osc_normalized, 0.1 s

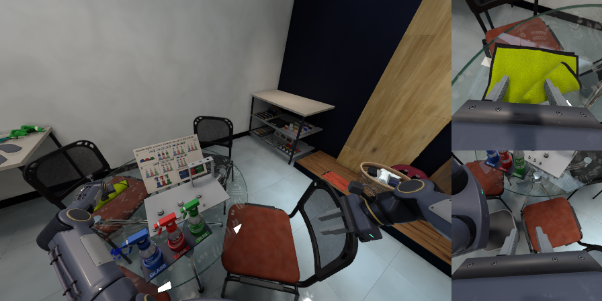R 348 -256 305, 13 57 -81, 98 -21 1, 35. L 539 790 37, 41 49 -77, 77 -64 0, 70. Base. Camera 59 13 759, 81 11 -57, 13 -99 0

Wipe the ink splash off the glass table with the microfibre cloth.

[0.000, 0.000, 0.000, 0.000, 0.000, 0.000, 0.36, -0.001, -0.002, -0.016, 0.000, 0.000, 0.000, -0.26, 0.000, 0.000, 0.000]
